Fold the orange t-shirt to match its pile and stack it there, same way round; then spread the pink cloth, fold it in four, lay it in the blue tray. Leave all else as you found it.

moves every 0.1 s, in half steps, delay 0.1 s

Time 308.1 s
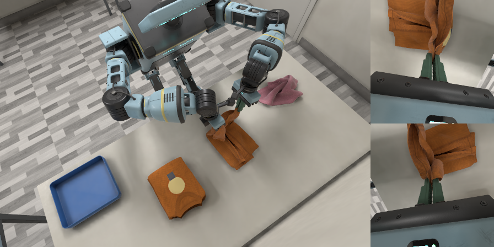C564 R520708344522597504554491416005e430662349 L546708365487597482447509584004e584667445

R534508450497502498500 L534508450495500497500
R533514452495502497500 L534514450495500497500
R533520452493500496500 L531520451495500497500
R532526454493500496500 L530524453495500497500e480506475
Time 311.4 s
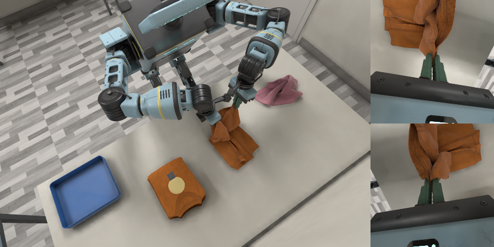C564 R515708351522598503554491416005e426660349 L541708372488597481446509584004e586666448

R465524551e472502496 L467524552
R466526550e476504497 L468526551
R467530548e481504497 L470530547502502501500
R469534545 L471534546
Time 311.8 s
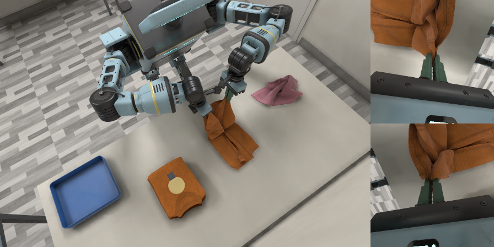C564 R507713363522598503554491416005e419660348 L534713383488597481446509584004e589667452

R473540539 L473540542
R475546539 L475546539
R476548537 L476548537
R480546532 L480546535
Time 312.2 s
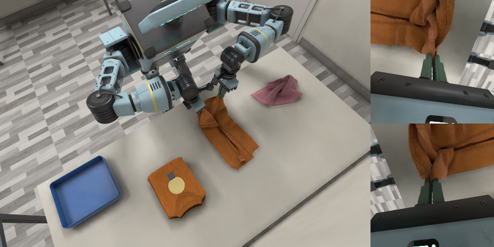C564 R501722372522597503554491416005e416663347 L528721392487597482447509584004e591671455

R485528519502500501500 L487528520
L497510505
R500500500 L500502500502500501500
hold
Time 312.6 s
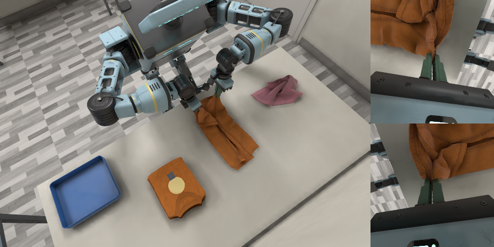C564 R498728377522598504554492416005e415666346 L525728397487597482447509584004e592674455

hold
R500500500
R494506510 L494504510
R481516526 L483514527
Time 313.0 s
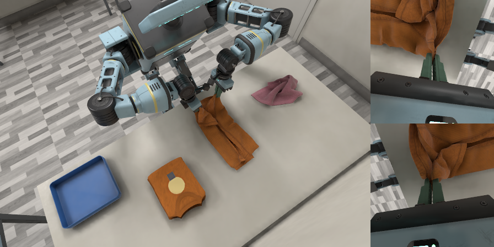C564 R498728377522598504554492416005e415666346 L525728397487598482447508584004e592674455

R476520534e497500501 L478520535
R476514534e496492502 L478516535
R489502517e497496501 L489504517e500498500
R510490485503500502500e504502500 L510490485502500501500e502490501
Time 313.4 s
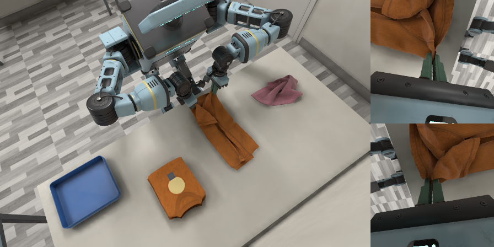C564 R494732384522598504554491416005e414665346 L520732404487598482447508584004e592676455

R526482462e509500501 L525482461503500502500
R530484457503500502500e509498501 L528482456503500502500
R530486457503500502500 L528484456503500502500
R528488456 L528488456
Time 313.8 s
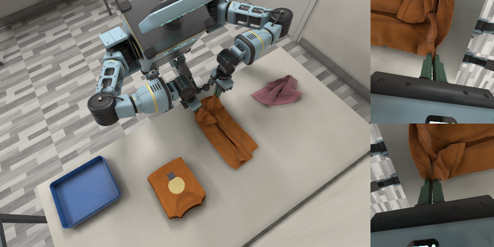C564 R499728376520598506554494416005e416665346 L525728396485598484447506585004e592674455

R528490456502500501500 L529490454502498501500
R531492455 L529492454502498501500
R531494455502502501500 L529494454502500501500
R531496455503502502500 L529496454502500501500e491500485
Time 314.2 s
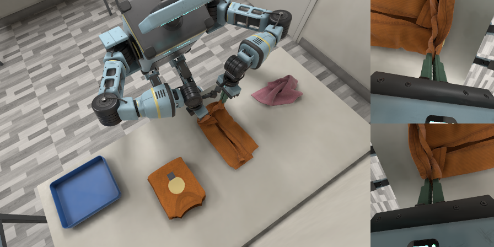C564 R505726366519598508554496416005e419666346 L531726387484598486446503584004e591675453

R531496455 L529498454502500501500e489496484
R529496454502500501500 L527496453502500501500
R531496455502500501500 L529494454502500501500
R531498455502500501500 L529498454502500501500
